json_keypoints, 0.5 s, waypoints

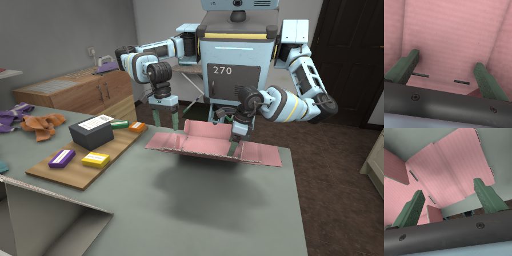R 491 -199 928, 6 9 -99, -22 -97 -10, 80. L 469 63 866, 2 -21 -98, -100 -8 0, 90. Base. Camera 1114 113 1305, -83 -27 -49, -31 95 -1
{"right": {"points": [483.1, -210.0, 1047.2, 501.5, -150.8, 932.9, 479.5, -248.1, 922.9]}, "left": {"points": [466.8, 88.7, 983.6, 414.3, 58.9, 866.3, 523.5, 67.6, 866.4]}, "base": [0.0, 0.0, 0.000]}

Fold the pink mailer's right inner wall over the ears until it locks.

{"right": {"points": [486.9, -248.4, 1002.6, 491.4, -190.8, 886.1, 500.5, -290.5, 880.3]}, "left": {"points": [467.0, 88.6, 966.6, 415.2, 59.0, 849.0, 524.2, 67.7, 849.6]}}
